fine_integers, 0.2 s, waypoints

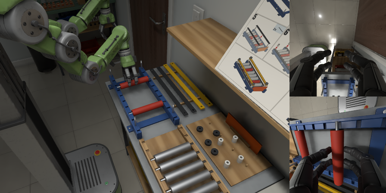R 440 31 75, 0 -39 -92, 1 92 -39, 25, tips 18 -20 146, 18 21 146, -18 21 146, -18 -20 146. L 442 421 170, 0 0 -100, 100 0 0, 33, tips 18 25 147, 18 -25 147, -18 -25 147, -18 25 147. Base. Camera 190 -835 799, 25 69 -68, 92 -39 -5
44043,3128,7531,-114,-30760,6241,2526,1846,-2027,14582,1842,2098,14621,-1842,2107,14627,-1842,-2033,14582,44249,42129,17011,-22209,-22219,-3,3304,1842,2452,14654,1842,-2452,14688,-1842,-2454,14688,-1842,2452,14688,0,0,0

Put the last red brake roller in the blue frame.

44058,3037,6672,13,-30762,6270,1139,1845,338,13505,1842,-1332,12889,-1842,-1316,12894,-1842,1282,12861,44243,42146,16974,-22159,-22186,36,3313,1842,2448,14657,1842,-2417,14700,-1842,-2418,14700,-1842,2416,14699,5,30,3
